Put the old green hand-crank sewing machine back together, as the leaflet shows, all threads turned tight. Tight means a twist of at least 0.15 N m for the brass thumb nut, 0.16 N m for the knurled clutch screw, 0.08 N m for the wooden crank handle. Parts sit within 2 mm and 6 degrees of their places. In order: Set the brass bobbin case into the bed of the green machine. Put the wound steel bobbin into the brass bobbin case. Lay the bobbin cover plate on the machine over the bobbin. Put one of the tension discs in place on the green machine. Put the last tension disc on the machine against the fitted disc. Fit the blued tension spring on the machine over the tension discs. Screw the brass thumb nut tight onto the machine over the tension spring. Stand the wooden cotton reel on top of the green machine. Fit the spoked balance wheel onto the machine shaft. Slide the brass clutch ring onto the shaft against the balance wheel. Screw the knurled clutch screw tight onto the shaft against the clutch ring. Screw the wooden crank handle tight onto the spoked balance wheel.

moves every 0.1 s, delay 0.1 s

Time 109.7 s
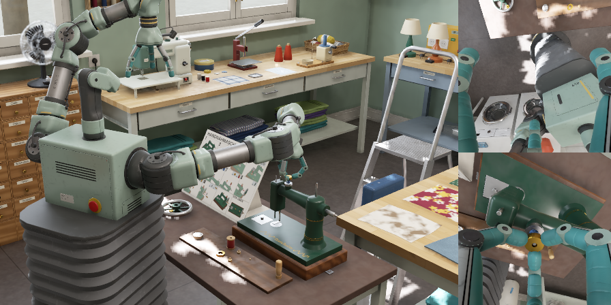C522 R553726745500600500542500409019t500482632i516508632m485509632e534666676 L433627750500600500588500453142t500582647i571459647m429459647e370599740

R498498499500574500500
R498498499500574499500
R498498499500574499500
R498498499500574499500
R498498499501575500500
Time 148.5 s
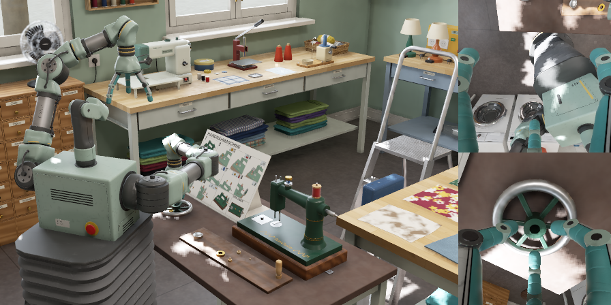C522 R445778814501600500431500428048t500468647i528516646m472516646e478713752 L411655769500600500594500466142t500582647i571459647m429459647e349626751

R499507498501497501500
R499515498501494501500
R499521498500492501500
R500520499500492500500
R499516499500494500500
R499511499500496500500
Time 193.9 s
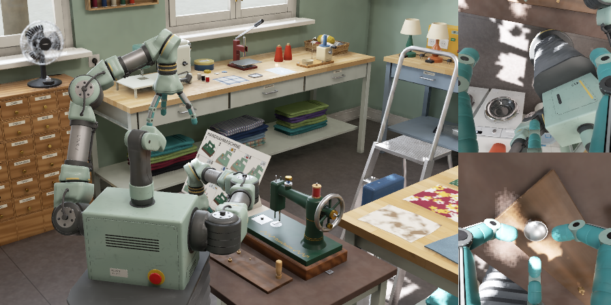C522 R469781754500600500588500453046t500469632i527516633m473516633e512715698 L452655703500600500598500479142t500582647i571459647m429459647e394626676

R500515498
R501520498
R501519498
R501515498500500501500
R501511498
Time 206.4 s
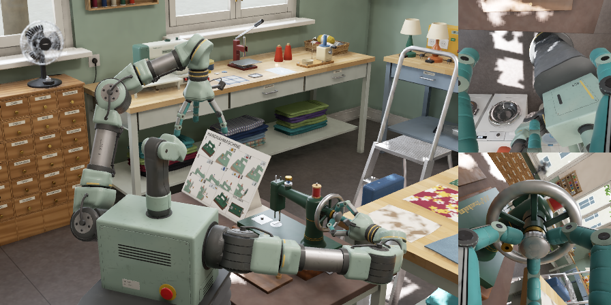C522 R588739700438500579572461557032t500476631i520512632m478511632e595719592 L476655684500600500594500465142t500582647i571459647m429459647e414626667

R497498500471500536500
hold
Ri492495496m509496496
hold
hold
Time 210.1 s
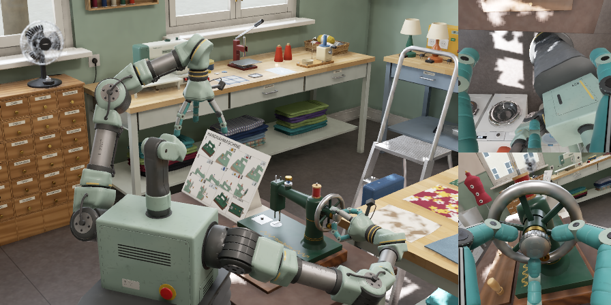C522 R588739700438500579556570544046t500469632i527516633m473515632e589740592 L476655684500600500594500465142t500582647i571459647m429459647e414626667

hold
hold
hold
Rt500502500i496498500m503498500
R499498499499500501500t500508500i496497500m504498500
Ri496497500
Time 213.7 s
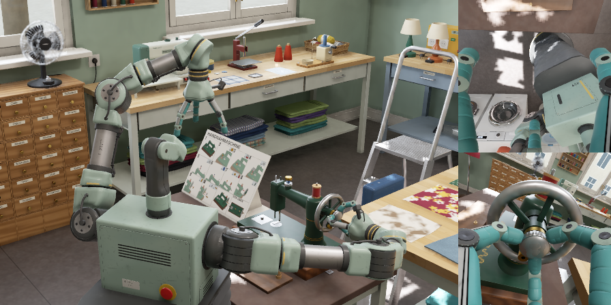C522 R588739700438500579577518561032t500476632i521512632m479512632e595717592 L476655684500600500594500465142t500582647i571459647m429459647e414626667

Rt500503498i495498497m505498498
hold
Rt500503499i496498498m504498499
R498498499501500500500t500501500i498499500m501499500
R498498499501500499500t500499500i501500500m499500500
R498498499501500499500t500498500i502501500m498501500
R498498499504500495500t500497499i503502499m497502499
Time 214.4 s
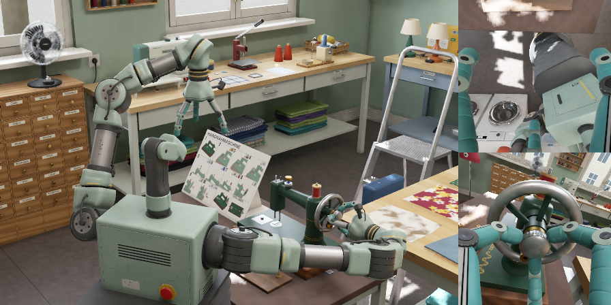C522 R588739700438500579577521560034t500475632i522512633m478513632e595717593 L476655684500600500594500465142t500582647i571459647m429459647e414626667

R498498499517500480500t500496500i503502499m496502499
R499498499531500462500t500496500i504502500m496502500
R499499499541500449500t500497501m498501501
R499498499545500444500
R498498499546500442500
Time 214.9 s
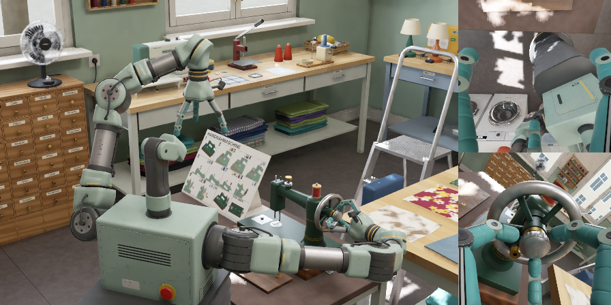C522 R588739700438500579576474560044t500470632i526514632m474515632e595719592 L476655684500600500594500465142t500582647i571459647m429459647e414626667

R498498499547500442500t500499500i500501500
R498498500547500442500
R498499500546500442500
R498498499546500442500e499507502
R498498499546500442500
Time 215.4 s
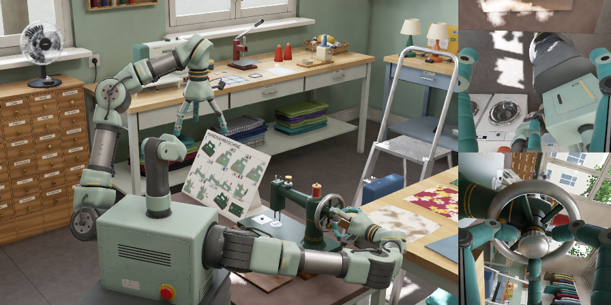C522 R588739700438500579514402511045t500469632i527515632m473515633e594724591 L476655684500600500594500465142t500582647i571459647m429459647e414626667

R498498499546500443500
R498498499546500443500
R499499499546500442500
R499498499547500442500
R499498499547500442500
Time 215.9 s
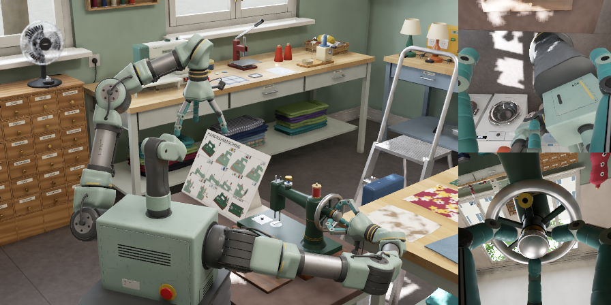C522 R588739700439501579442432456045t500469632i527515632m473515633e593727590 L476655684500600500594500465142t500582647i571459647m429459647e414626667

R498498499546500442500
R498499499546500442500
R498499499546500442500
R499498499546499443500e496511505
R499498499546499443500
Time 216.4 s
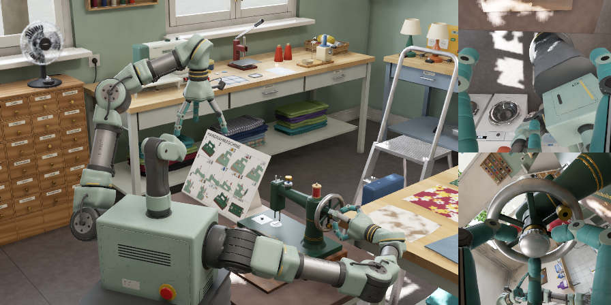C522 R588740700439501579430547446046t500469632i527516632m473515633e592732590 L476655684500600500594500465142t500582647i571459647m429459647e414626667

R499498500547500443500
R498498499547500442500
R498498499547500442500
R498498499546500442500
R499498500546500443500
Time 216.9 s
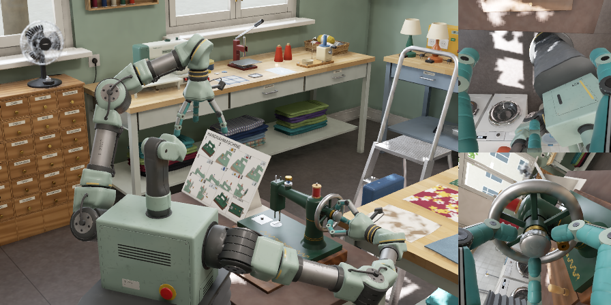C522 R588739700439500579503600502046t500469632i527516632m473515633e590738591 L476655684500600500594500465142t500582647i571459647m429459647e414626667

R498499500544500446500
R499499499531500462500
R498499499516500480500
hold
hold
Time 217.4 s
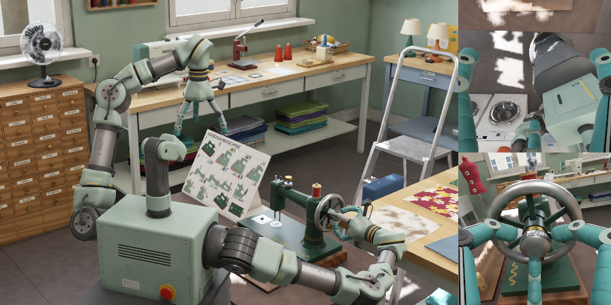C522 R588740700439500579562562548046t500469632i527516632m473515633e588742592 L476655684500600500594500465142t500582647i571459647m429459647e414626667

hold
Rt500503500i497498500m504498500
R499498499499500501500t500509500i496498500m504497500
Ri496498500m504497500
R499498499496500505500t500505500i496498500m504497500
R498498499484500520500t500498500i496498500m504498500e503493501
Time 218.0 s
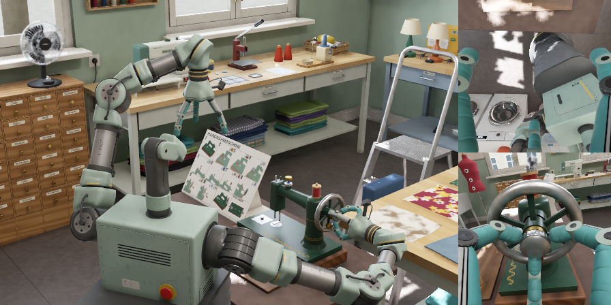C522 R588740700439500579562561549036t500475633i524514632m477513633e588742592 L476655684500600500594500465142t500582647i571459647m429459647e414626667

R498498500469500538500t500499499i499499499m502499499
R498498500459500551500t500503498i496498497m504497497
R498498499455500556500t500506497i493496496m507495495
R498498499454500557500i492496496m508495495
R498498499454500558500i492496496
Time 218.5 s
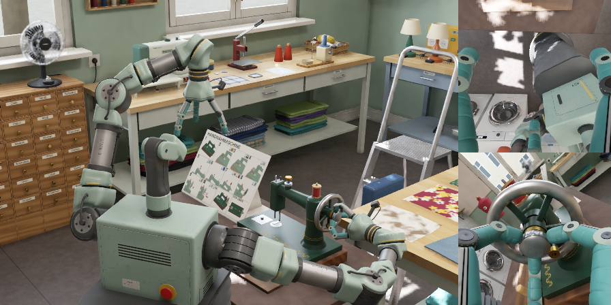C522 R588740700439500579517598513033t500476632i522512632m479512632e590738591 L476655684500600500594500465142t500582647i571459647m429459647e414626667

R499498499453500558500t500505498
R499498498453500557500
R499498499453500557500
R498498499454500557500i492497496
R498498498454501557500
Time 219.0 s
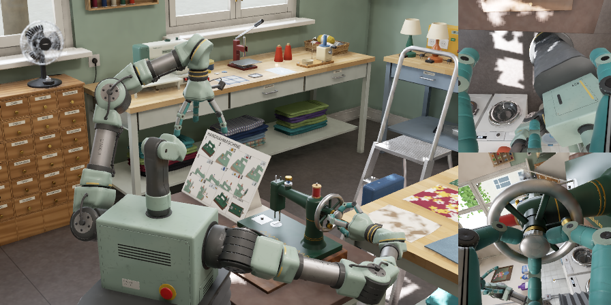C522 R588739700439500579438562452032t500476632i522511631m480512632e592733591 L476655684500600500594500465142t500582647i571459647m429459647e414626667

R498498498453500557500
R498498498453500558500
R498498499453500558500e503487504
R498498499454500558500
R498498498454500557500
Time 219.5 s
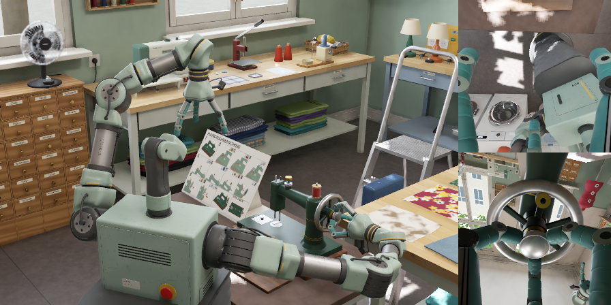C522 R588739700439501579426466442032t500476632i521511631m479512632e593728590 L476655684500600500594500465142t500582647i571459647m429459647e414626667

R498498498454500557500
R498498498453500557500
R498498499453500558500
R498498499454500558500
R498498499454500558500
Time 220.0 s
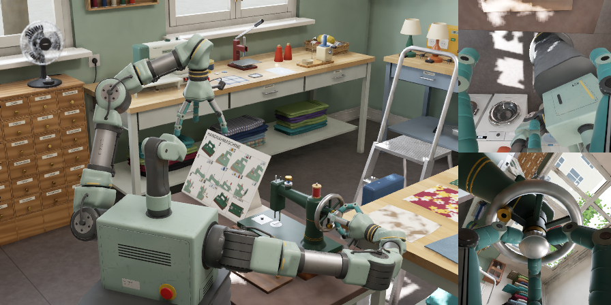C522 R588740700438501579500400501032t500476632i521512631m479512632e594724591 L476655684500600500594500465142t500582647i571459647m429459647e414626667

R498498498454500557500
R498498499454500557500
R498498499454500557500
R499498499453500558500
R499498498456500555500
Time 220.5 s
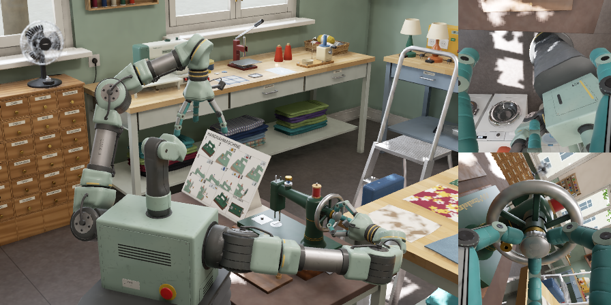C522 R588740700438500579571456556032t500476632i521512631m479512632e595720592 L476655684500600500594500465142t500582647i571459647m429459647e414626667

R499498499469500538500
R499498498484500519500
R499498499495500506500
Rt500503498i496498499m505498498
Rt500504497i495498498m506497497
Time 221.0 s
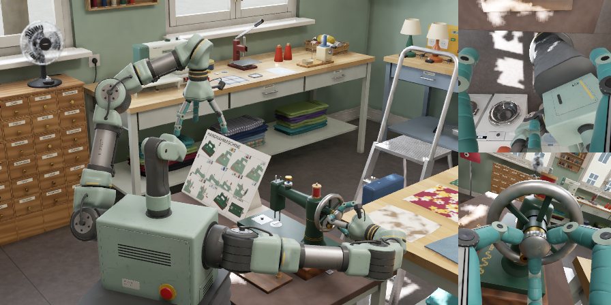C522 R588740700438500578577521561032t500476632i521512631m479512632e595718593 L476655684500600500594500465142t500582647i571459647m429459647e414626667

Rt500503498m505498498
Ri495498498
Rt500502499i498499499m503499499
R499498499501500499500t500501500i500499500m501500500
Rt500499500i501501500m499501500
R498498499501500498500t500497500i502501500m498501500
R498498499509500488500t500496500i503502500m497502500e500499503
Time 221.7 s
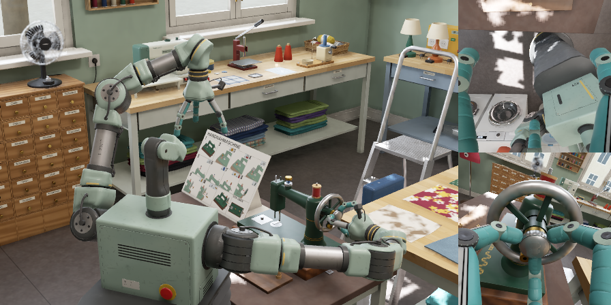C522 R588739700438500579577520561035t500475632i523513632m478513633e595718593 L476655684500600500594500465142t500582647i571459647m429459647e414626667

R498498499524500470500t500495500i504503500m496502500
R498498499537500454500i503502500
R498498499544500446500
R499498499546500443500
R499498499546500443500
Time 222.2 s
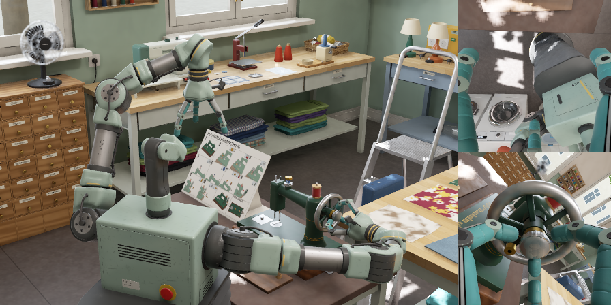C522 R588739700438500579569453555045t500469632i526515632m474515633e595719592 L476655684500600500594500465142t500582647i571459647m429459647e415627667

R498498499546500442500
R498498499546500442500
R498498499547500442500
R498499500547499442500
R498499500546499442500
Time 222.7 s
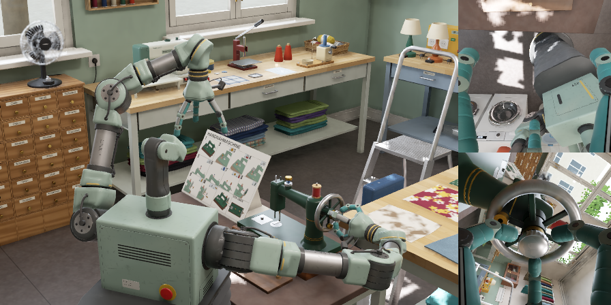C522 R588739700439501579496400498045t500469632i526515632m474515633e594724591 L476655684500600500594500465142t500582647i571459647m429459647e415626667

R498498499546500443500e498508501
R499498499546500443500
R499498499547500442500
R499498499547500442500
R498499499547500442500
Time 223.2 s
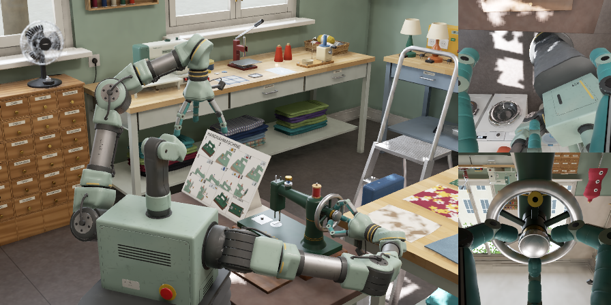C522 R588739700439501579427460444045t500469632i526515632m474515633e593728591 L476655684500600500594500465142t500582647i571459647m429459647e414626667

R498498499546500443500
R498498499546500443500
R499498499546500442500
R498499499547500442500
R498499500547500442500
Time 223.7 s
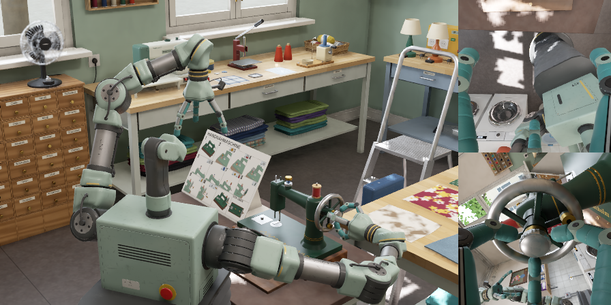C522 R588739700439500579435556449045t500469632i526515632m474515633e592733590 L476655684500600500594500465142t500582647i571459647m429459647e414626667

R498498499547500443500e496511505
R499498499546500443500
R499498499546500442500
R499498499546500442500
R498498499547500442500
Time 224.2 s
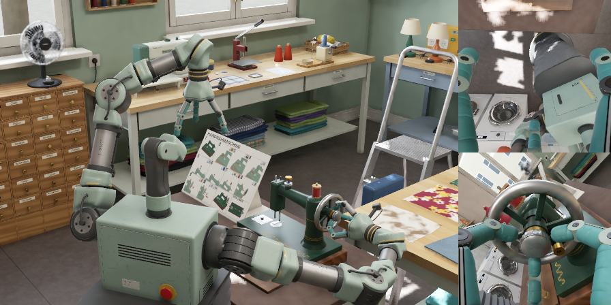C522 R588739700439500579520597516045t500469632i526515632m474515633e590738591 L476655684500600500594500465142t500582647i571459647m429459647e414626667

R498499499538499453500
R498499500523500471500
hold
hold
hold
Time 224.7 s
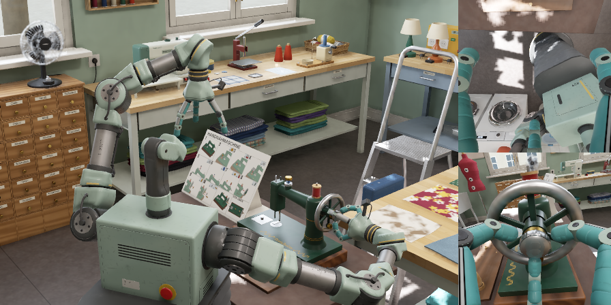C522 R588740700439500579563560549045t500469632i526515632m474515633e588742592 L476655684500600500594500465142t500582647i571459647m429459647e414626667

hold
Rt500507501i496498501m504497500
R499498499499500501500t500508501
Rt500506500i496498500m504497500
R499498499497500505500t500503500i495497500m505498500
R499498499484500520500t500500499i498499499m502499499
R498498499469500538500t500502498i495497497m505497497
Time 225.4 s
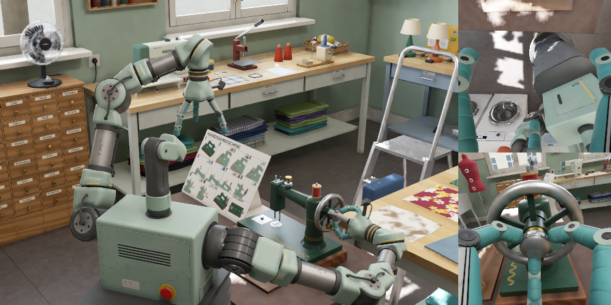C522 R588739700439500579562562548034t500476633i522513633m478513633e588742592 L476655684500600500594500465142t500582647i571459647m429459647e414626667

R498498499459500551500t500505496i493496495m506496495
R498498499455500556500t500504498i494497497m505496497
R499498498454500558500t500504498i494497497m505496497
R499498498453500558500i493497497m506496497
R499498499453500558500t500505497i492497495m507495496e505485500
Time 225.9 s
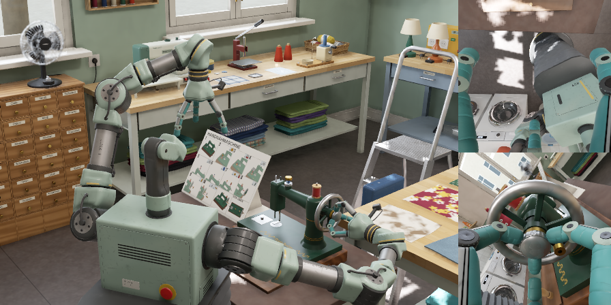C522 R588739700439500579499600500032t500476632i522512632m479512632e590738591 L476655684500600500594500465142t500582647i571459647m429459647e414626667

R499498499453500557500m506495496
R499498498453500557500
R499498498454500557500i492497496
R499498498454501557500
R498498498453501557500
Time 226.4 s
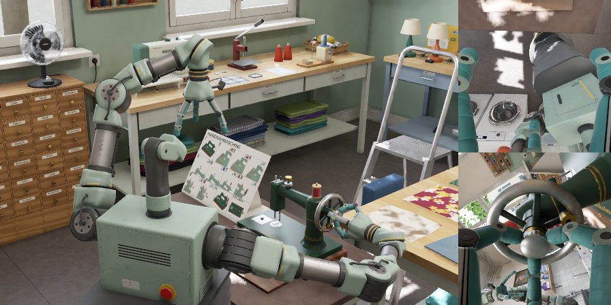C522 R588739700438500579429543444032t500476632i521512632m479512632e592732591 L476655684500600500594500465142t500582647i571459647m429459647e414626667

R498498498453500557500
R499498498453500558500
R499498498454500558500
R499498498454500558500
R499498498454500557500
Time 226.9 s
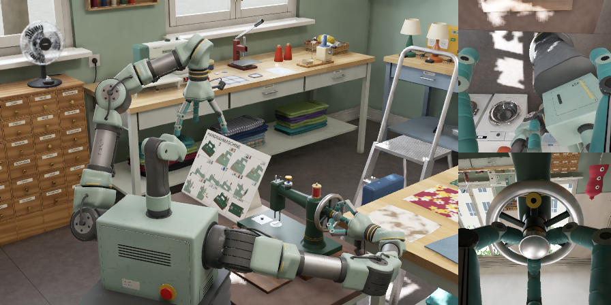C522 R588740700439501579438437453032t500476632i521512631m479511632e593727591 L476655684500600500594500465142t500582647i571459647m429459647e415626667

R499498498453500557500
R499498498453500557500
R499498498453500558500
R499498498454500558500i494496497m507495496e501490505
R499498498454500558500
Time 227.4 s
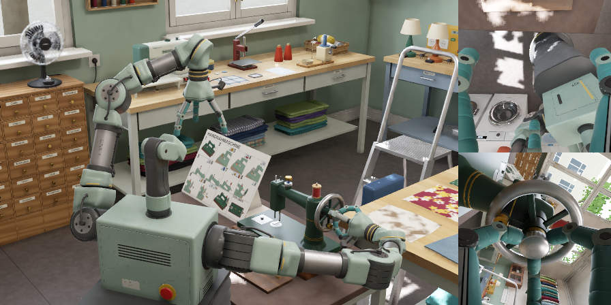C522 R588740700438501579518403515032t500476632i521512631m478511632e594723591 L476655684500600500594500465142t500582647i571459647m429459647e415626667

R499498498454500557500
R499498498454500557500
R499498498453500557500
R499498498456500554500
R499498498469500538500
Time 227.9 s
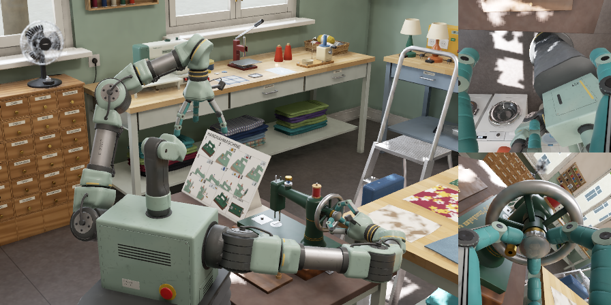C522 R588740700438500579577478560032t500476632i521512632m479511632e595719593 L476655684500600500594500465142t500582647i571459647m429459647e414626667

R499498498484500520500
hold
hold
hold
R499498498501500499500t500504498i495497497m505496497
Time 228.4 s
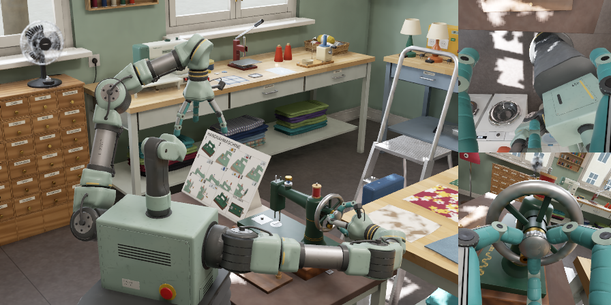C522 R588740700438500579577522560032t500476632i521512632m479511632e595718593 L476655684500600500594500465142t500582647i571459647m429459647e414626667

R499498498501500498500t500501499i498499499m502499499
Rt500499500i501500500m499500500
R499498498504500495500t500498500i502501500m498501500
R498498498516500480500t500497500i503502500m497501500
R498498499530500463500t500495501i504502500m497502500
R498498500539500451500t500495500m497503500
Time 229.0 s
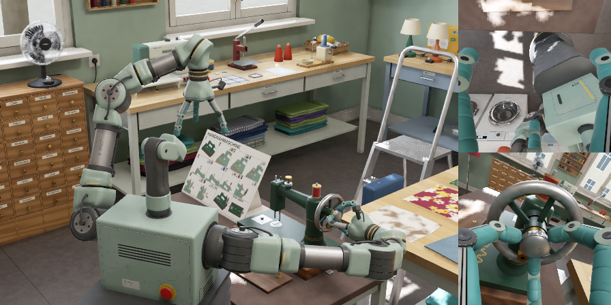C522 R588739700438500579578505562038t500473632i524513632m476513632e595718593 L476655684500600500594500465142t500582647i571459647m429459647e414626667

R498498500543500447500t500497500i502502500
R498498500544500446500i501501500
R498498499544500446500e499507502
R498498499544500445500
R498498499544500445500
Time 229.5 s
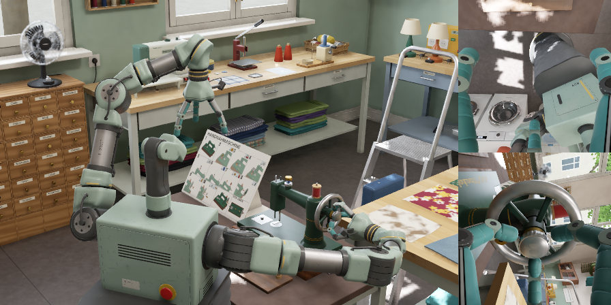C522 R588739700438500579544417534045t500469632i526515632m473515632e594722592 L476655684500600500594500465142t500582647i571459647m429459647e414626667

R499498499544500445500
R498499499543500446500
R499498499543500446500
R498498499544500446500
R499498499544500445500
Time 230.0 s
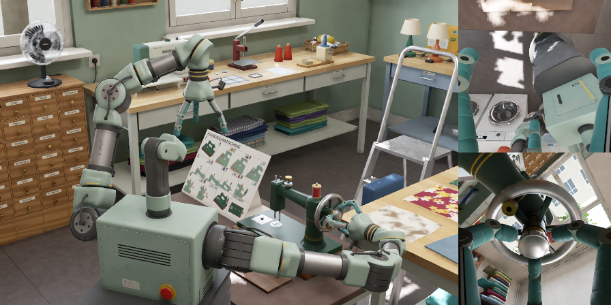C522 R588739700439501579464411473045t500469632i526515632m473515632e594725591 L476655684500600500594500465142t500582647i571459647m429459647e414626667

R499499499544500445500
R499498500544500445500
R498498500544500446500
R498498499544500446500
R498498499543500446500e497509502
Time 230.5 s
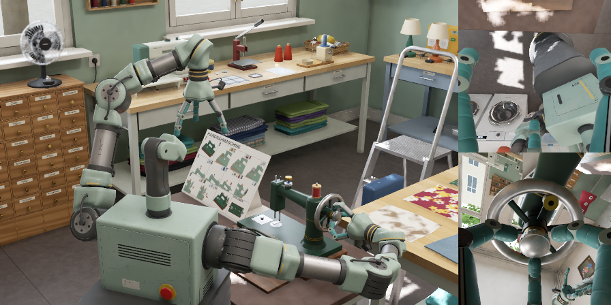C522 R588739700439500579421496439045t500469632i526515632m473515632e593730591 L476655684500600500594500465142t500582647i571459647m429459647e414626667

R498498499543500445500
R498498499541500448500
R498499499529500464500
R499499499515500482500
R499498499505500494500
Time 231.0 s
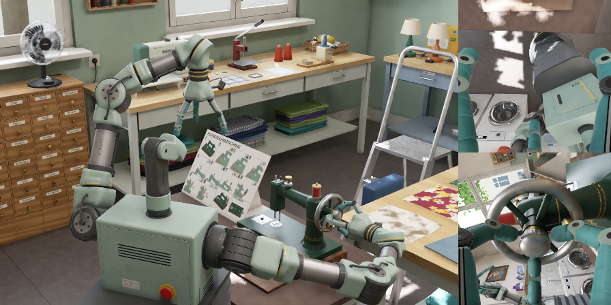C522 R587739700439500579449576460045t500469632i526515632m473515632e591734590 L476655684500600500594500465142t500582647i571459647m429459647e414626667

hold
hold
R498498499500500501500t500502500i497498500m503498500
R498498499499500501500t500508500i496498500m504498500
R499498500499500501500
R499498500497500504500t500505500i496498500m504498500
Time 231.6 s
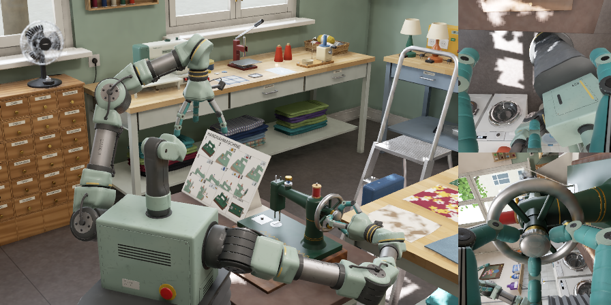C522 R587739700439500579450578461038t500474632i524514632m476514632e591734590 L476655684500600500594500465142t500582647i571459647m429459647e414626667

R499499499486500518500t500498500i500500501m504498500
R498499499473500534500t500498500i500499500m500499500
R498498499464500545500t500503498i495497497m504497498
R498498499460500549500t500508496i490495494m507495495
R498498499459500550500t500508496i489494494m509494495
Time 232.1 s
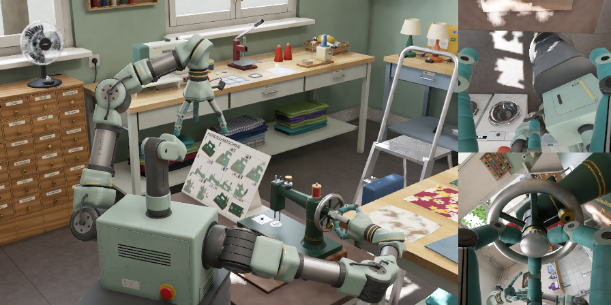C522 R588739700439500579426536443033t500475632i522512632m479512632e592732591 L476655684500600500594500465142t500582647i571459647m429459647e414626667

R498498499459500550500t500508496i489494494m509494494
R499498499460500550500t500509496i489494494m510494494
R499498499460500550500
R499498499459500550500
R498498498459500550500
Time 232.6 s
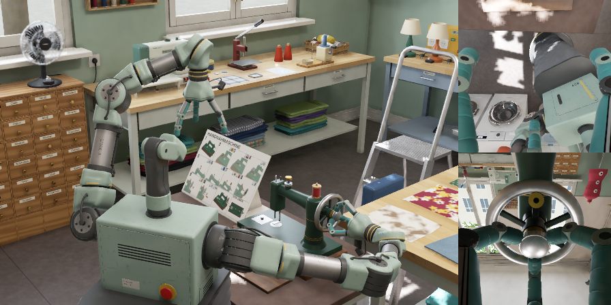C522 R588739700439500579431451447031t500476632i521511631m480512631e593728591 L476655684500600500594500465142t500582647i571459647m429459647e414626667

R498498498459500550500e502489503
R498498498460500551500
R498498498460500551500
R498498498459500551500
R498498498459500550500
